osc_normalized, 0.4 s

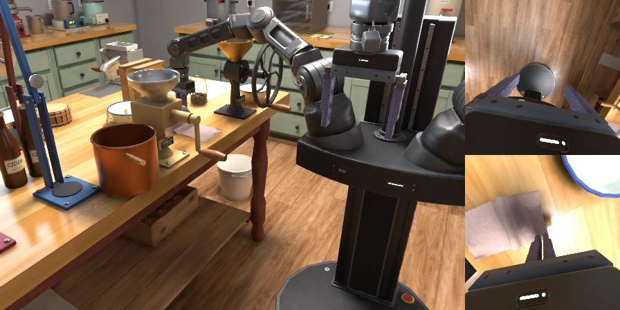R -33 -775 888, 0 -1 -100, -17 -99 1, 7. L 390 -17 1146, 0 0 -100, 0 -100 0, 110. Camera 1106 127 1427, -77 -45 -45, -51 86 0

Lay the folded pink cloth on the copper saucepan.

[-0.005, -0.011, -0.009, 0.014, -0.004, -0.009, 0.85, 0.000, 0.000, 0.000, 0.000, 0.000, 0.000, -1.00]
